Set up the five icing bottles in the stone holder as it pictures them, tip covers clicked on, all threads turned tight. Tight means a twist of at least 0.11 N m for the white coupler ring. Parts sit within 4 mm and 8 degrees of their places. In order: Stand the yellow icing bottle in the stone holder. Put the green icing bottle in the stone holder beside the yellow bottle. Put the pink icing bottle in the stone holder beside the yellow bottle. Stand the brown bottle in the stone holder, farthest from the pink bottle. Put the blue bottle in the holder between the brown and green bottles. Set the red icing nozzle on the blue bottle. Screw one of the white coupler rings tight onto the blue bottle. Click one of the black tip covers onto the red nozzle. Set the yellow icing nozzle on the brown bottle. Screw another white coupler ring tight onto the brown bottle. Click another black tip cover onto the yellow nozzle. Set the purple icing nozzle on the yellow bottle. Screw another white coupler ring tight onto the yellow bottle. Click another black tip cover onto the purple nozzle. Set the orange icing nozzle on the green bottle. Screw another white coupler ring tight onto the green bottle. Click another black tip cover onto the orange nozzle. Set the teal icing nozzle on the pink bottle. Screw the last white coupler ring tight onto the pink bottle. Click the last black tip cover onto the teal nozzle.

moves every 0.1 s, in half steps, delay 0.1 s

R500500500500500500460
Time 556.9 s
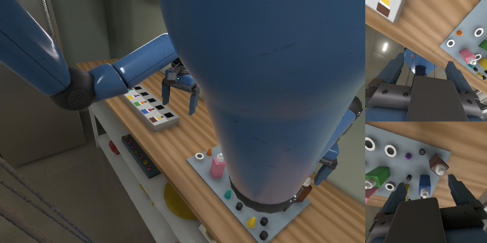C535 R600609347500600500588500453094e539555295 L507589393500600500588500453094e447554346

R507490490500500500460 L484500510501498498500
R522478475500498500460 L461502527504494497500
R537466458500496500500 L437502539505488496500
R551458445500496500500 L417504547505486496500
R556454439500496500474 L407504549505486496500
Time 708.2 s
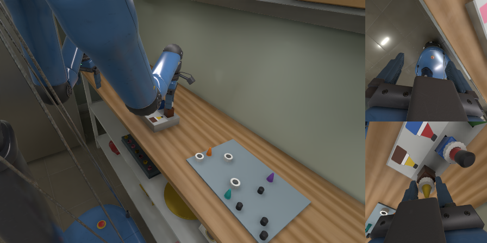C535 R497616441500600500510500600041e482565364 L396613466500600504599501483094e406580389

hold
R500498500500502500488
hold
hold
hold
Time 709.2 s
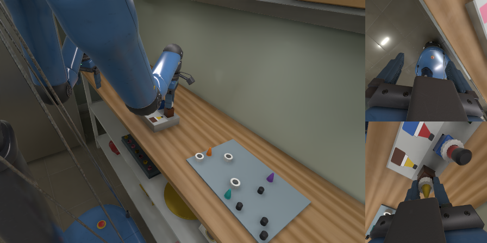C535 R497616442500600500524501597032e482565364 L396613466500600504599501483094e406580389

R500502500501608498500
R500502500500610500500
R501502498500610500500
R501502498500610500500
R500502500500610500500
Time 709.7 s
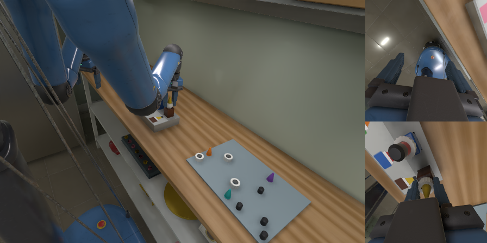C535 R497616442500600500596500529032e482565364 L396613466500600504599501483094e406580389

R500502500500608500500
R501502498500608500500
R501502498498610499500
R500502500498610499500
R501502498498610499500
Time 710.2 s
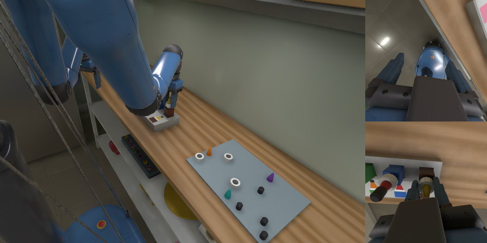C535 R497616442500600500574500432032e482565363 L396613466500600504599501483094e406580389

R501504498500610500500
R501504498500608500500
R501504498498608499500
R500504500498610499500
R501504498500610500500
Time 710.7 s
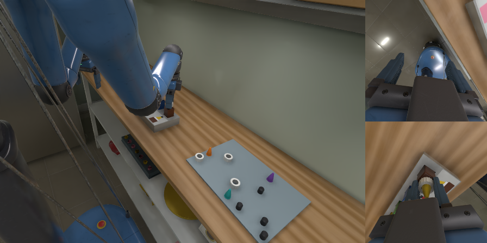C535 R497616442500600500479500402032e482566363 L396613466500600504599501483094e406580389

R501504498500610500500
R501504498499610502500
R500504500499608502500
R498504499500608500500
R498504499500586500500
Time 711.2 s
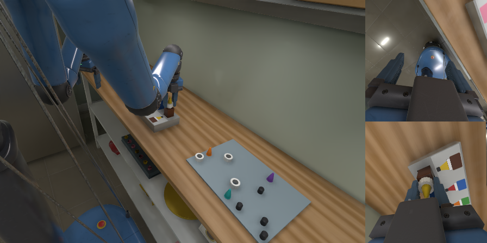C535 R497616442500600500405500469032e482565364 L396613466500600504599501483094e406580389

R500504500499542502500
hold
hold
R500504500500498500510
R500504500500498500508
hold
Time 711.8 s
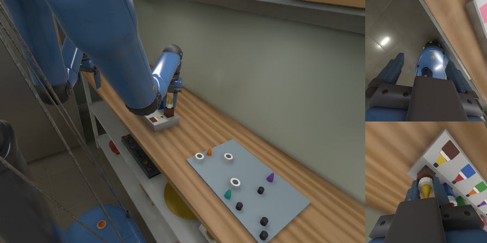C535 R497616442501600500400501497032e482565364 L396613466500600504599501483094e406580389

hold
R500500500500492500500
R500498500500456500500
R498498499500416500500
R498498499500396500500
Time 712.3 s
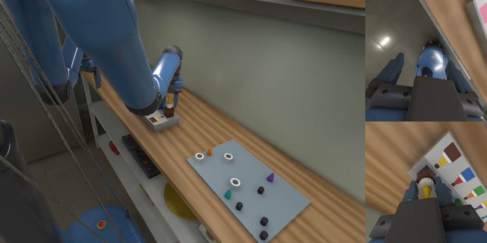C535 R498617442500600500401500483040e482565364 L396613467500600504599501483094e406580389

R500498500499394502500
R500500500499394502500
R500500500500394500500
R500498500502394501500
R500498500500394500500
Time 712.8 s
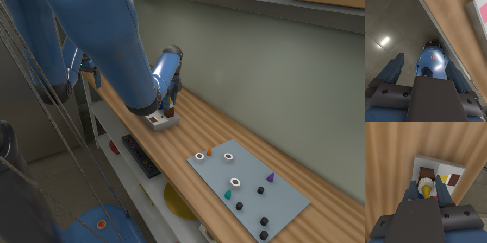C535 R497617442500600500461500408040e482565364 L396613467500600504599501483094e406580389

R501500498500394500500
R500500500500394500500
R500500500500394500500
R500498500500396500500
R500498500500396500500
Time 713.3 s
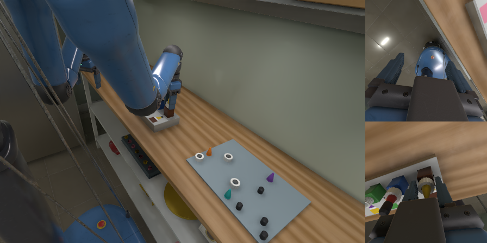C535 R497617442500600500558500418040e482566363 L396613466500600504599501483094e406580389

R500500500500394500500
R498500499500394500500
R501498498500394500500
R501498498500394500500
R500500500500394500500
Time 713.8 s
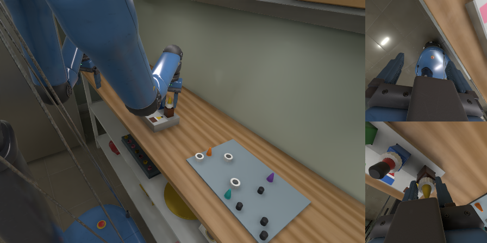C535 R497616441500600500600500505040e482566363 L396613466500600504599501483094e406580389

R500500500500394500500
R500498500500394500500
R500498500500394500500
R500500500501402498500
R500500500501440498500
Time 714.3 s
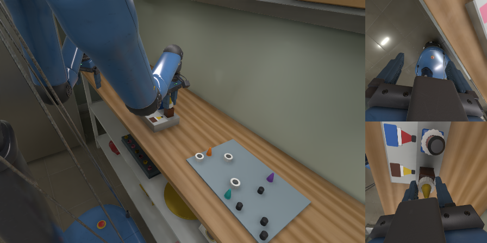C535 R498616441500600500549500587040e482565364 L396613466500600504599501483094e406580389

R498500499500478500500
hold
hold
R500498500500502500488
hold
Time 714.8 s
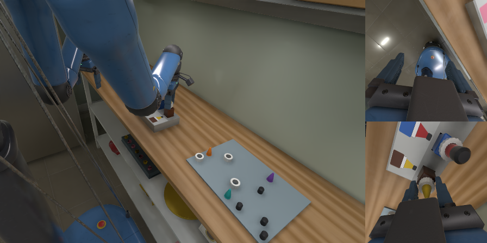C535 R497616441500600500523500597040e482566363 L396613466500600504599501483094e406580389

hold
hold
hold
hold
R500500500500508500493
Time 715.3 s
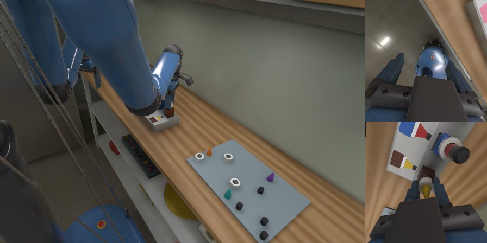C535 R497616442500600500524500597033e482566363 L396613466500600504599501483094e406580389

R500500500500544500504
R500500500500584500500
R500500500500602500500
R501500498500606500500
R501502498500606500500
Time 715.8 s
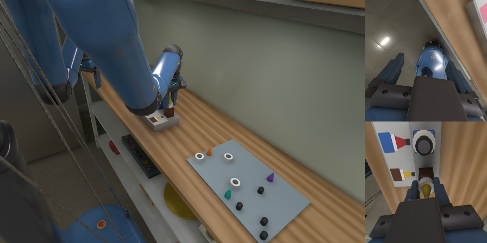C535 R497616442500600500577500564033e482565364 L396613466500600504599501483094e406580389

R500502500500606500500
R500502500500606500500
R501502498500606500500
R501502498500606500500
R500502500500606500500
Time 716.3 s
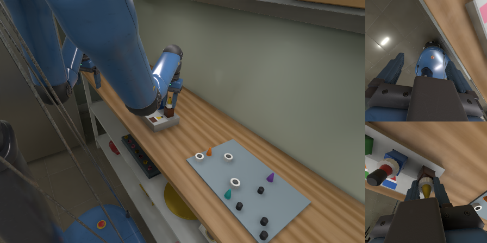C535 R497616442500600500595500469033e482565363 L396613466500600504599501483094e406580389

R500502500500606500500
R501502498500606500500
R501502498500606500500
R500502500500606500500
R500502500500606500500
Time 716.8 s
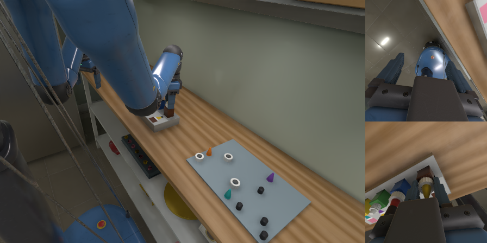C535 R497617442500600500524500403033e482566363 L396613466500600504599501483094e406580389

R500502500500606500500
R500502500500604500500
R500502500500606500500
R500502500500606500500
R500502500500606500500
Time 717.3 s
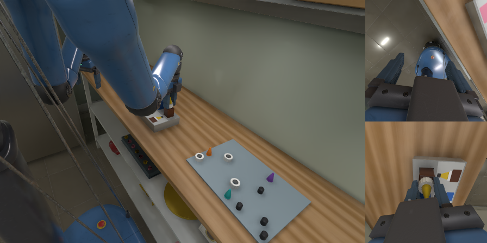C535 R497617442500600500431500428033e482566363 L396613466500600504599501483094e406580389

R500502500500606500500
R500502500500600500500
R500502500500562500500
R500502500500524500500
hold
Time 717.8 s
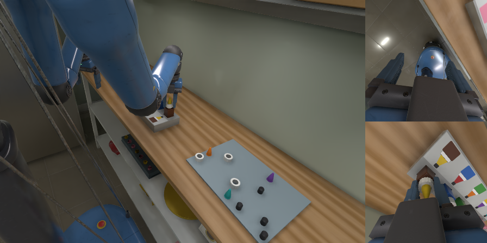C535 R497617442500600500400500495034e482566363 L396613466500600504599501483094e406580389

hold
R501502498500502500510
hold
hold
hold
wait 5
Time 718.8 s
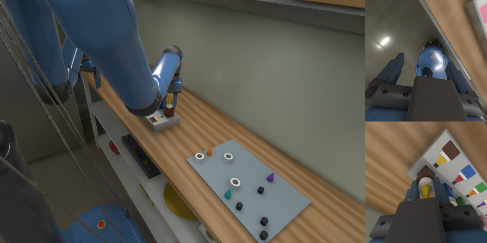C535 R497617441500600500400500497041e482566363 L396613466500600504599501483094e406580389

hold
R500494500
R498468499
R501440498
R508432488500498500500
R520440470
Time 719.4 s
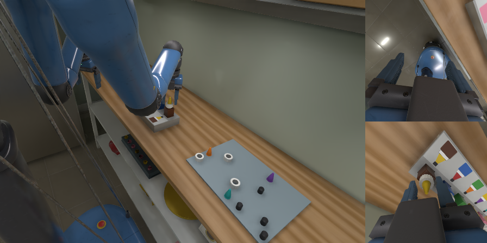C535 R498611441500600500400500497043e482565364 L396613466500600504599501483094e406580389

R537468445503496499500
R554496422508494497500
R560514410508494497500
R561518408504494497500
R560520410499492497500
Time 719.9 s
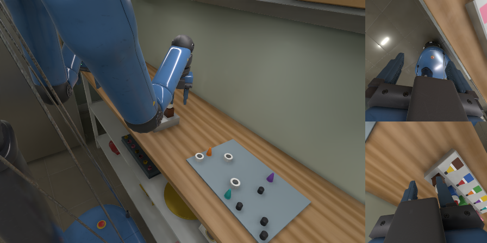C535 R509604425501600505400502493043e485572350 L396613467500600504599501483094e406580389

R559520411499492497500
R557520410499494497500
R557520410496494498500
R558520409496494500500
R560520410496494500500
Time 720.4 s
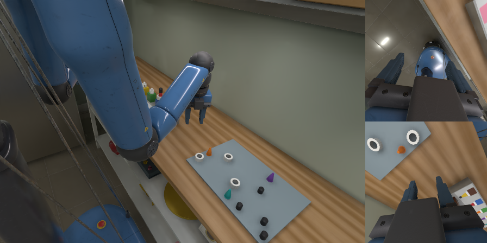C535 R525609400503600505401503486043e484578333 L396613467500600504599501483094e406580389

R560520410493494501500
R558520409493494501500
R558520409495494502500
R558520409496494503500
R558520409497494501500
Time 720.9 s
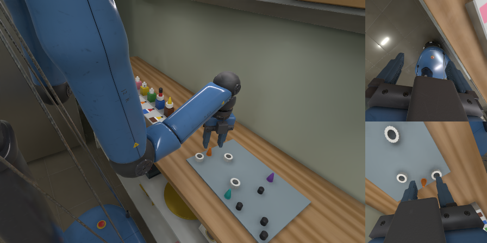C535 R542615375501600501402501480043e484579324 L396613466500600504599501483094e406580389

R560520410498494499500
R561520412498494499500
R561520412498494499500
R560518410498494499500
R560518410500494500500
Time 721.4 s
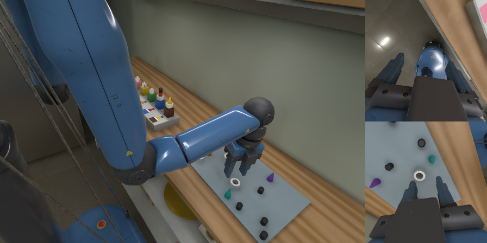C535 R558620350500600500403500475043e486579320 L396613466500600504599501483094e406580389

R562520410500494500500
R561518412498494499500
R549514426498494499500
R536510447
R521506473498498499500
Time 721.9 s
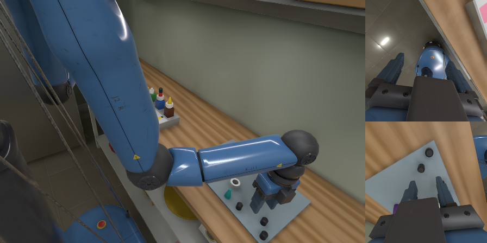C535 R573625326499600501405500469043e495578317 L397613466500600504599501483094e406580389

hold
hold
hold
hold
hold
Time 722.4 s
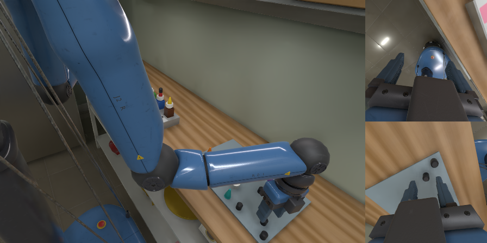C535 R576626323500600500405500468043e497577316 L396613467500600504599501483094e406580389

R500514500500500500491
R499530502
R499536502
R500536500
R500530500
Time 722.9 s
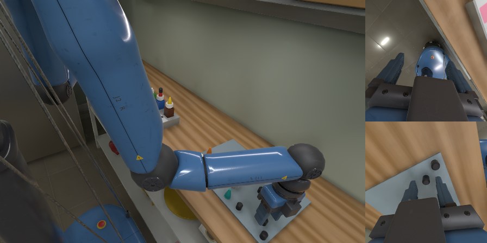C535 R576631323500600500405499468035e497577316 L396613466500600504599501483094e406580389

R500518500501500498500
R500508500
hold
hold
hold
R500500500500500500476
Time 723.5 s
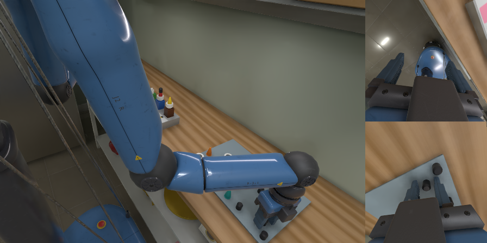C535 R576636323500600500405500468034e496577316 L396613466500600504599501483094e406580389

hold
hold
hold
hold
hold
R495486504500498500500
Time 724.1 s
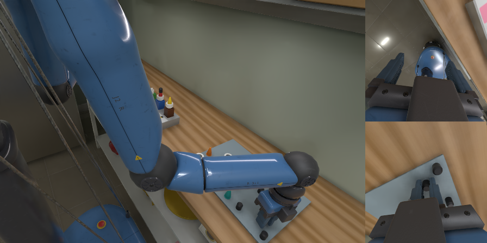C535 R576636323500600500405500468017e496577316 L396613466500600504599501483094e406580389

R492462512500496500500
R479450532500492500500
R460454560499484502490
R447464581499478502500
R441474589500476500500
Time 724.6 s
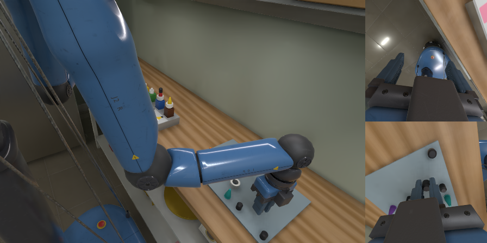C535 R571627330500600500408500461017e493578317 L397613466500600504599501483094e406580389

R440478590502476501500
R441480589502476501500
R441480589502478501500
R443480590502478501500
R443480590502476501500
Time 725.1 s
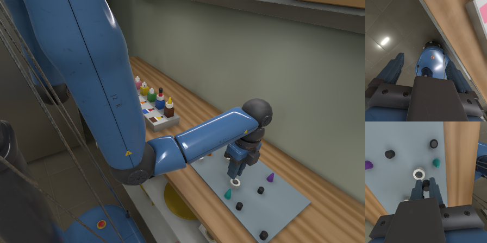C535 R555621355501600500419500442017e485580320 L396613466500600504599501483094e406580389

R442480591502476501500
R442478591502476501500
R442478591502476501500
R442480591503476499500
R442480591504476497500
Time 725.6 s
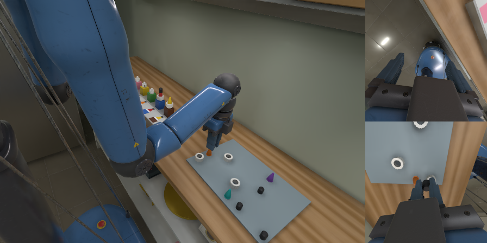C535 R539615379501600500434501425017e484579325 L396613466500600504599501483094e406580389

R441480593505476498500
R441480593505478498500
R443478592505476498500
R442478591503476499500
R442478591502476501500
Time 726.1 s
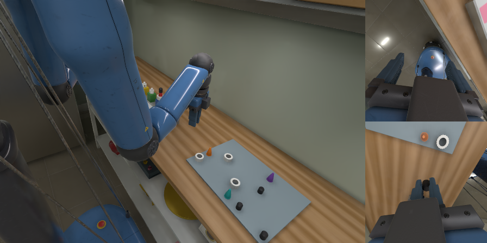C535 R522609404503600504453505412017e485577336 L396613466500600504599501483094e406580389

R443478590501476503500
R441480589499476502500
R441480589497478501500
R444484582495480502500
R453488570495482502500
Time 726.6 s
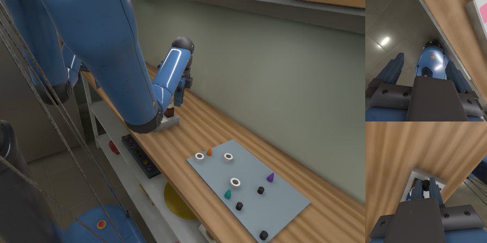C535 R506604429501600503474503404017e484570355 L396613466500600504599501483094e406580389

R465494550496486503500
R480498530499490502500
R490498515
hold
hold
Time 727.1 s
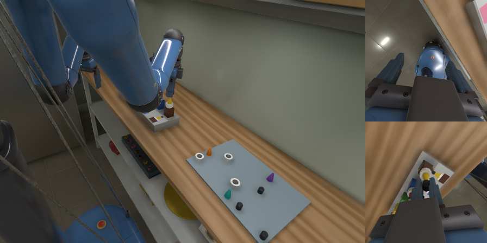C535 R497602442500600500485500401017e483564366 L396613467500600504599501483094e406580389

hold
hold
R500508500
R500516500
R501520498
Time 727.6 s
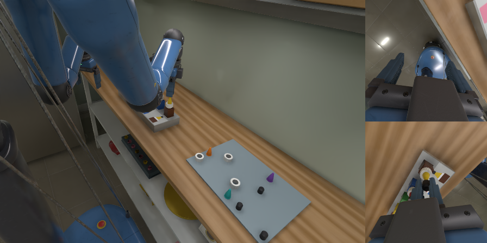C535 R497603442500600500485500401017e483564366 L396613467500600504599501483094e406580389

R501522498
R500524500
R500524500
R500528500
R501536498
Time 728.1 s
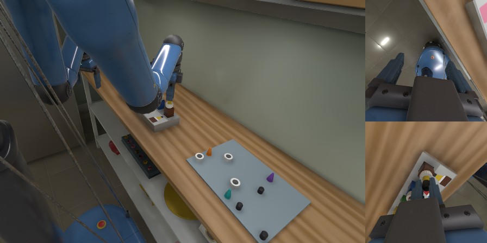C535 R497607442500600500485500401017e483564365 L396613466500600505599501483094e406580389

R501540498
R501536498
R501518498
R499498497
R499484497
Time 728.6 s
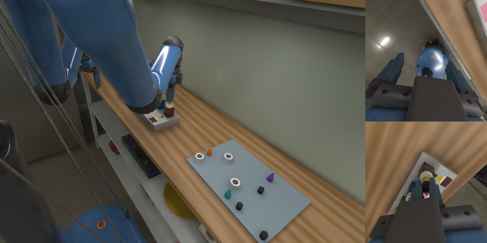C535 R497609442500600501485501401017e483565365 L396613466500600505599501483094e406580389

R500474500
R500478500
hold
R498496499
hold
